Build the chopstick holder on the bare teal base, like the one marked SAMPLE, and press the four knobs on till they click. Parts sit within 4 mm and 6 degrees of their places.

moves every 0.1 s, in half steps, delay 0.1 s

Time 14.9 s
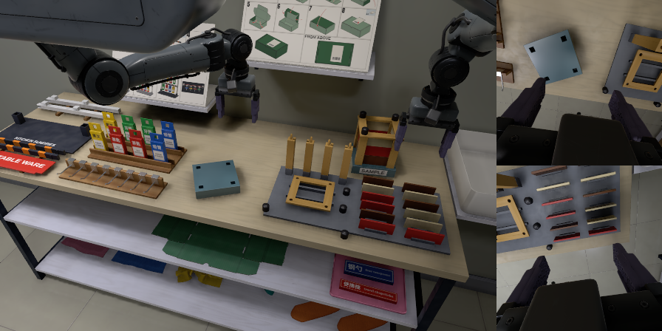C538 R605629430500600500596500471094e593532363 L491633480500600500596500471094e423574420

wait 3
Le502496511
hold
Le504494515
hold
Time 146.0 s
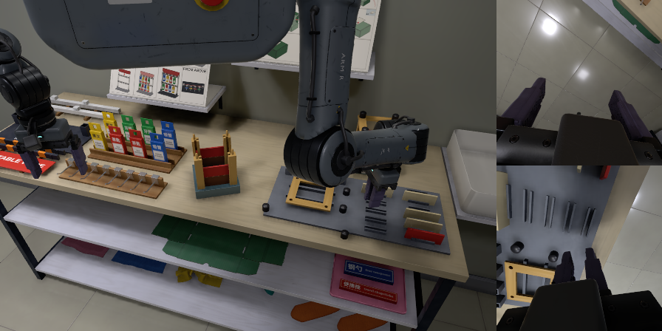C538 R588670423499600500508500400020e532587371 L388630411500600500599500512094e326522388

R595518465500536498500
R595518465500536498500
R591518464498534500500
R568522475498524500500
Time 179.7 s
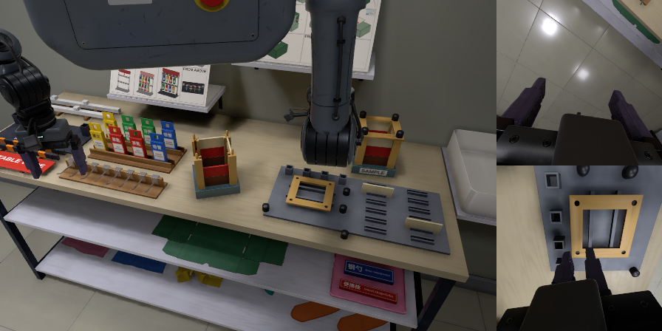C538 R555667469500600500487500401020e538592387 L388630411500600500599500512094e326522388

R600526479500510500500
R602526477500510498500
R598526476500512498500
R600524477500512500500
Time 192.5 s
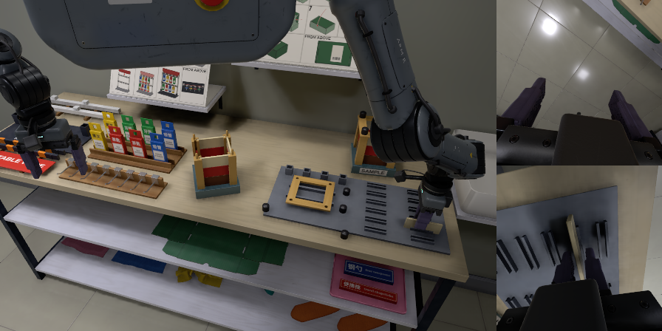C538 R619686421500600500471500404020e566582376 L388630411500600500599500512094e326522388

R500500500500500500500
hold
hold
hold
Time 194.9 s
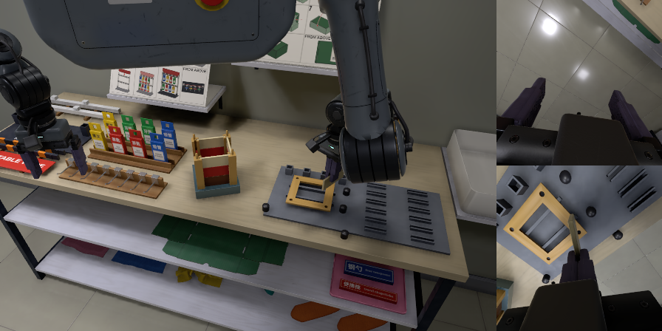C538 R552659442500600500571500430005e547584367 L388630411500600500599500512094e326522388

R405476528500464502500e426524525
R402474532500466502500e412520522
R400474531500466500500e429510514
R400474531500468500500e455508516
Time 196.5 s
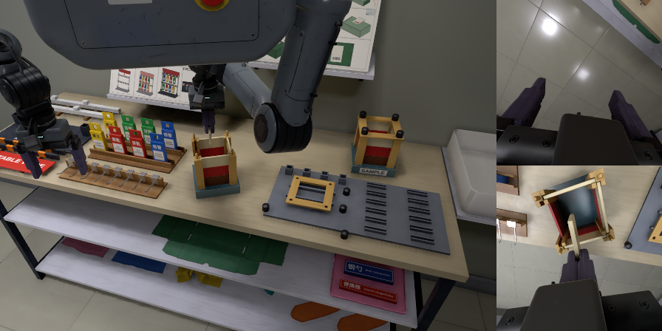C538 R465636470500600500599500514005e515591403 L388630411500600500599500512094e326522388

R462540511501490502500
R485548504
R500538500500500500500
hold
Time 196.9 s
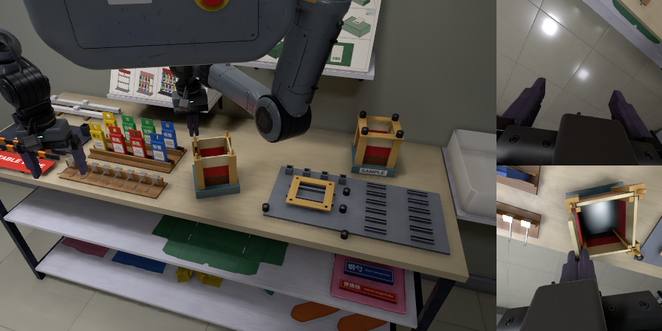C538 R458645472500600500598500520005e518591410 L388630411500600500599500512094e326522388

R500504500
R500500500
hold
R500506500
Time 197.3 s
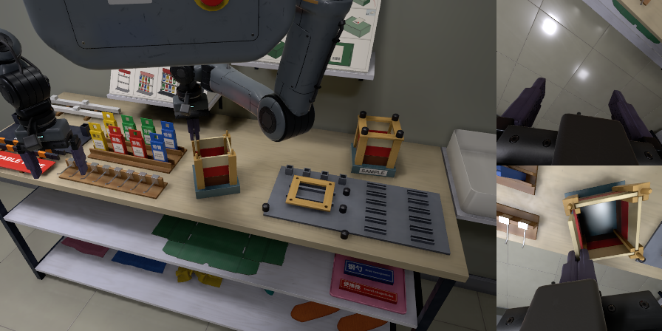C538 R458646472500600500598500520005e518591410 L388630411500600500599500512094e326522388

R500518500
R500524502
R500524502
R500520502
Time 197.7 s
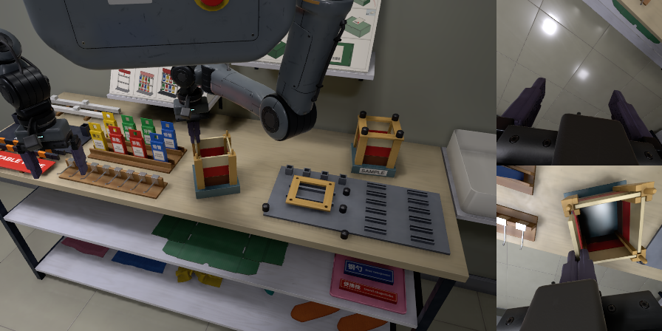C538 R458650472500600500598500519005e520591412 L388630411500600500599500512094e326522388

R502518500
R500512500
R500506500
hold
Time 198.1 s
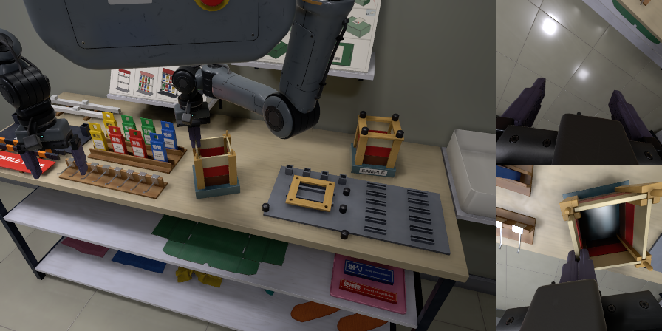C538 R458653472500600500598500520005e522591413 L388630411500600500599500512094e326522388

R500500500
hold
R500510500
R500528500
R500536500
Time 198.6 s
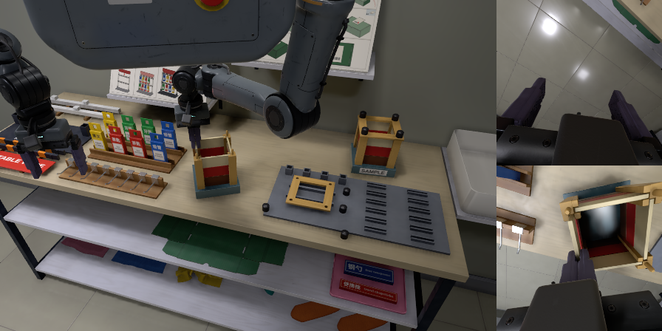C538 R458655472500600500598500520005e523591415 L388630411500600500599500512094e326522388

R500534500
R500524500
hold
R500502500
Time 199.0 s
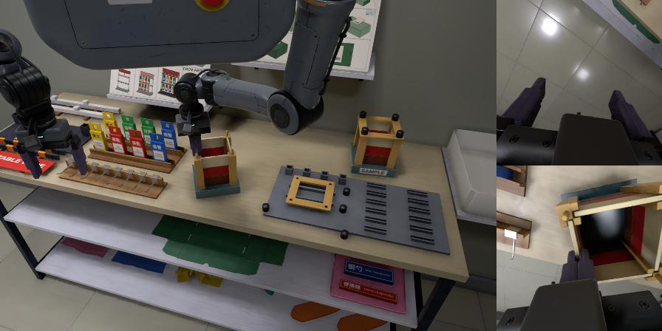C538 R458661473500600500598500519005e524591417 L388630411500600500599500512094e326522388

hold
hold
R500500500500500500512
hold
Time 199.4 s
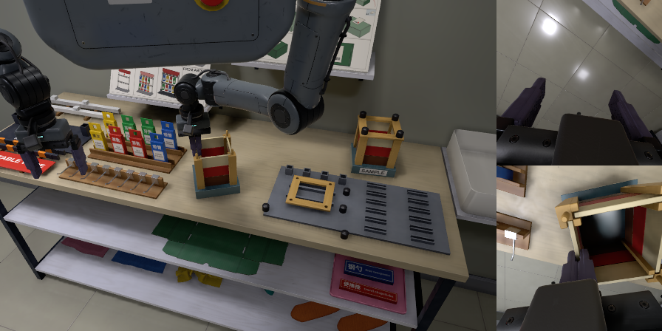C538 R458661473500600500598500519005e524591417 L388630411500600500599500512094e326522388

hold
hold
hold
hold
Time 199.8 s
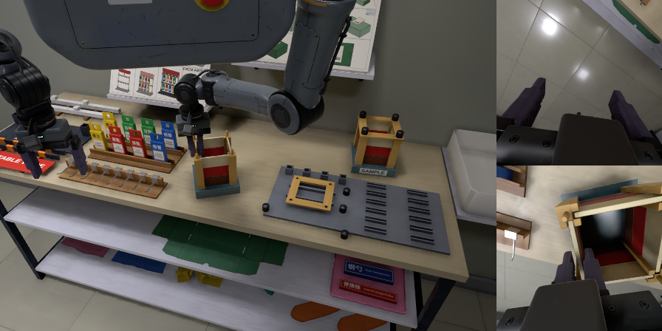C538 R458661473500600500598500519017e524591417 L388630411500600500599500512094e326522388

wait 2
R500474500500500500523
R506450499
R532446495500506500500
R564454491500512500500
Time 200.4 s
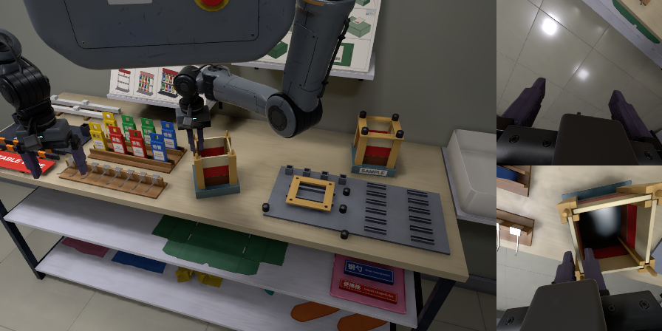C538 R461653472500600500598500518025e523592411 L388630411500600500599500512094e326522388

R590474487500516500500
R600494485500518498500
R604502486500520498500
R604502486500520500500
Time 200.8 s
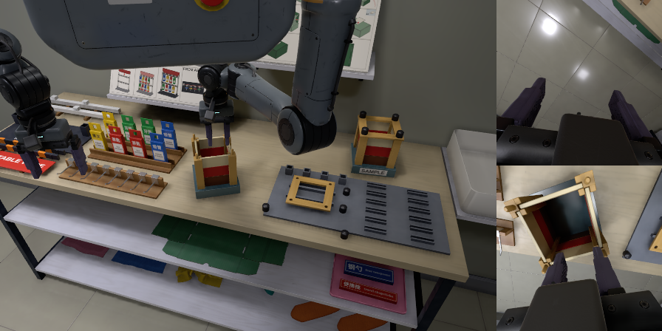C538 R482649469500600501600500504040e530593396 L388630411500600500599500512094e326522388

R604502486498518500500
R602502486498518500500e502492447
R602502486500520498500e497492452
R602502486500520498500e494492457
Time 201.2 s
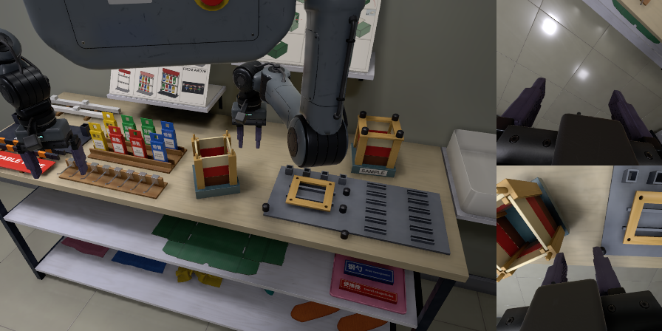C538 R505650466500600500599500490040e531591384 L388630411500600500599500512094e326522388

R602500486500518500500
R600502485500518500500
R596518486500518498500
R587538490500516498500
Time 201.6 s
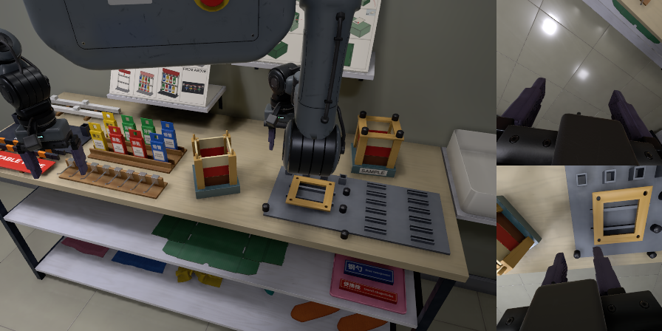C538 R527651463499600500597501476040e527589377 L388630411500600500599500512094e326522388

R557566495500510500500
R523590499500504500500
R504600499
R500598498
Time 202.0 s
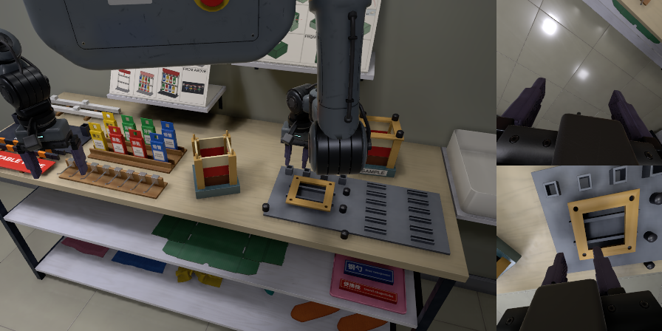C538 R535669462500600500596500471040e544589379 L388630411500600500599500512094e326522388

R499582498
R498558500
R500528500e519498515
R500508500e511498507
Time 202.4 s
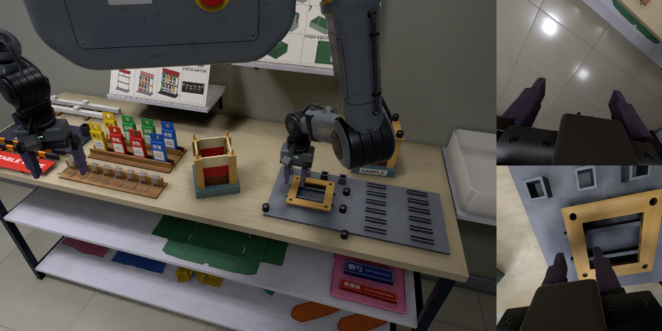C538 R535683462500600500596500471040e552589384 L388630411500600500599500512094e326522388

hold
hold
hold
hold
R500516500
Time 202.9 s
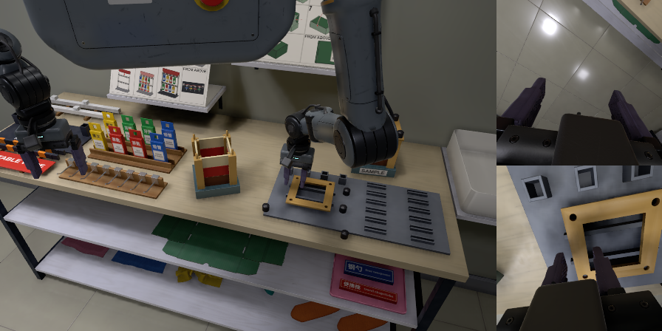C538 R535683462500600500596500471040e552589384 L388630411500600500599500512094e326522388

R500532500
R500536500
R498530500
R498518500
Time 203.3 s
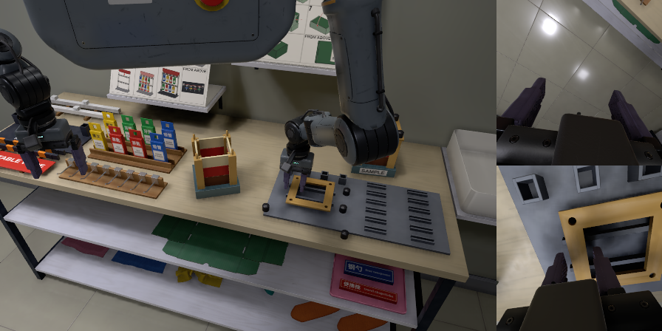C538 R535689462500600500596500471040e553589388 L388630411500600500599500512094e326522388

hold
hold
hold
R500500498500500500460
hold
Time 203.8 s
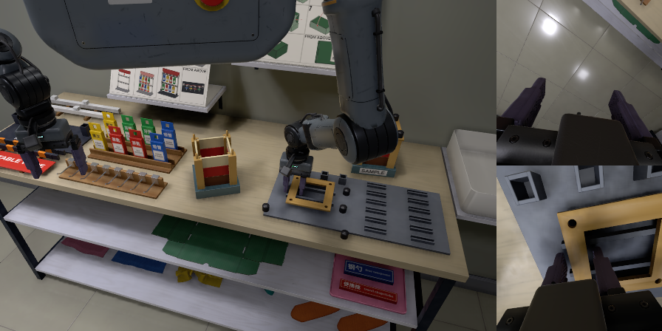C538 R535691462500600500596500471040e553589388 L388630411500600500599500512094e326522388

hold
hold
hold
hold
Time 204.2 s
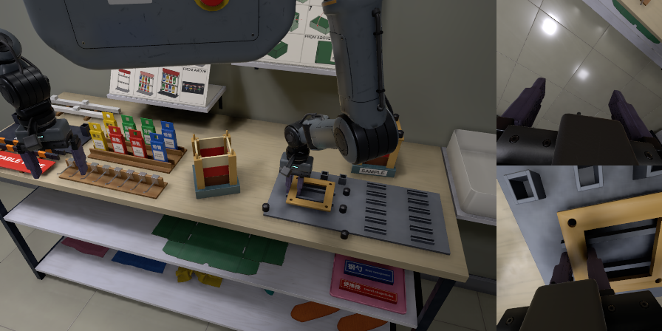C538 R535691462500600500596500471024e553589388 L388630411500600500599500512094e326522388

R500486500
R500460500
R500432500
R498410501
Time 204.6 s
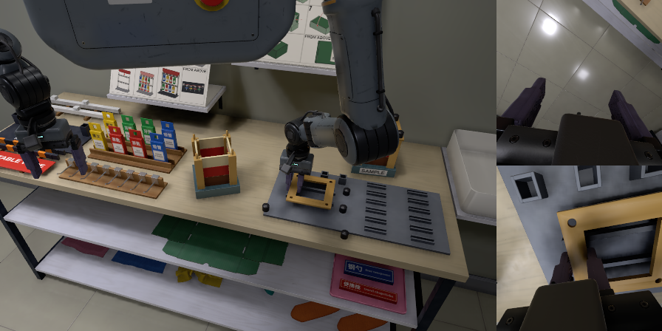C538 R535684462499600500596501471024e552589384 L388630411500600500599500512094e326522388

R498398501
R500394500
R489400502498498500500
R468410505498494500500
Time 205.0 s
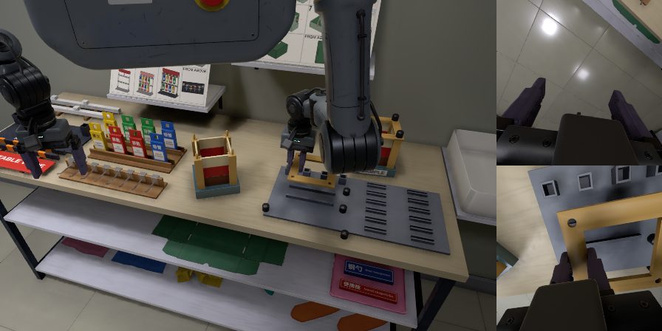C538 R535662462499600500596501471024e535589377 L388630411500600500599500512094e326522388

R440434510499490498500
R414466514500486498500
R401488517500482500500
R395496518500480502500
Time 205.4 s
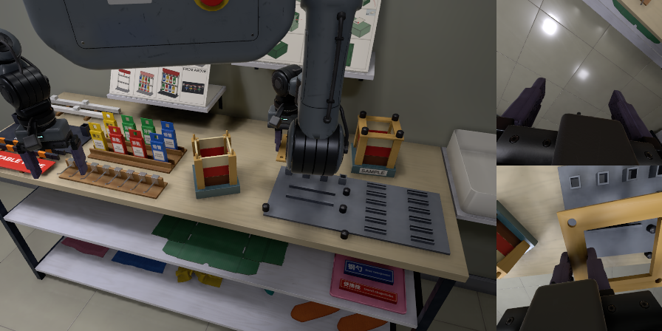C538 R520650464501600500598499480024e530590380 L388630411500600500599500512094e326522388

R392496519500480502500
R395496518500482500500
R395496518500482500500
R397496518500480502500
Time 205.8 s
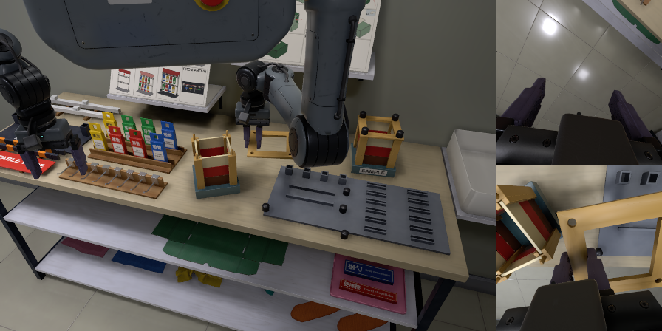C538 R496650468501600500600499495024e531592391 L388630411500600500599500512094e326522388

R397496518500480502500
R395496518500482500500
R395496518500482500500
R397496518500482502500
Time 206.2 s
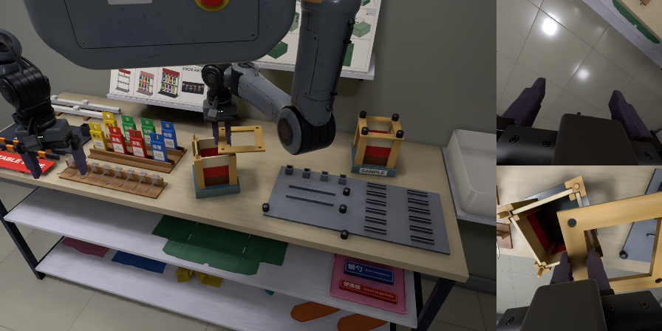C538 R473649472501600500600499509024e525592405 L388630411500600500599500512094e326522388

R414504514500484502500
R445520507501490502500
R474524504502494500500
R496512501500498500500
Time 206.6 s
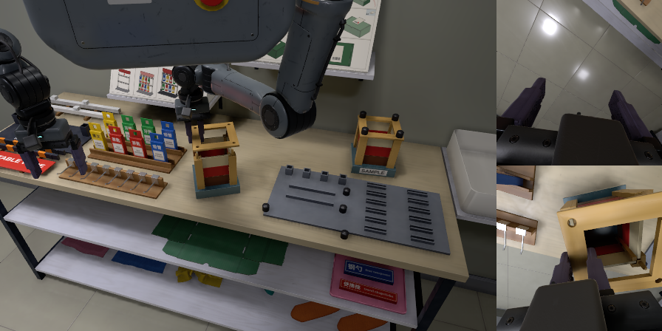C538 R457651475500600500598500520024e520591415 L388630411500600500599500512094e326522388

R500502500
hold
hold
R502506500
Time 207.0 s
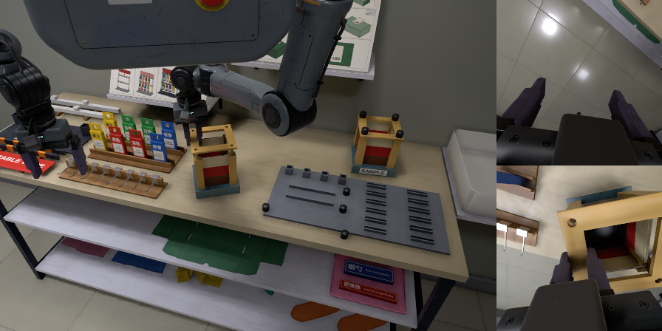C538 R457652475500600500598500520024e520591415 L388630411500600500599500512094e326522388

R500514500
R500518500e504498515
R500518500
R500522500
